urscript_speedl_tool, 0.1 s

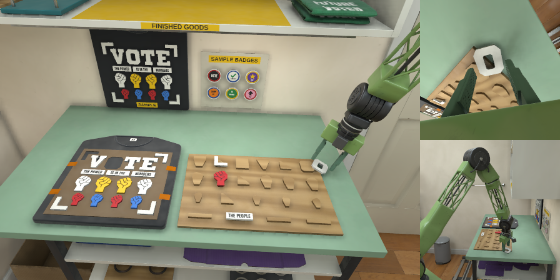R 383 615 692, -29 96 1, 80 25 -54, 55. Base. Camera 648, 1 61 80, 100 -2 0

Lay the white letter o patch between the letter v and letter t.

speedl(in_tool([0.000, 0.000, 0.000, 0.00, 0.00, 0.00]), a=5)
rq_move(121)
set_base([0.000, 0.000, 0.00])
